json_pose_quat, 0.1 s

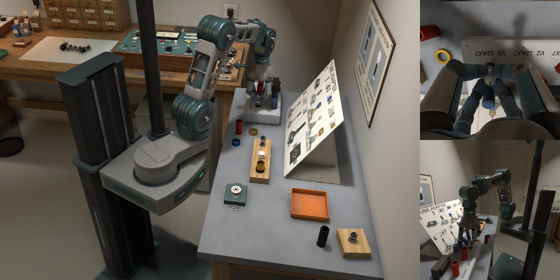R 162 546 103, 0 0 -100, 38 93 0, 16, tips 0 -18 157, 17 0 158, 0 18 157, -18 0 158. Base. Camera 738 -708 942, -43 66 -61, 84 54 -1
{"arm": {"position": [0.162, 0.546, 0.103], "rotation": [0.000, -0.192, -0.981, 0.001], "gripper": 0.016, "thumb": [0.000, -0.018, 0.157], "index": [0.017, 0.000, 0.158], "middle": [0.000, 0.018, 0.157], "ring": [-0.018, 0.000, 0.158]}, "base": [0.000, 0.000, 0.000]}

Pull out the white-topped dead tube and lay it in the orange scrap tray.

{"arm": {"position": [0.162, 0.547, 0.104], "gripper": 0.000, "thumb": [0.000, 0.002, 0.146], "index": [-0.014, 0.000, 0.136], "middle": [0.000, -0.013, 0.137], "ring": [0.014, 0.000, 0.136]}}
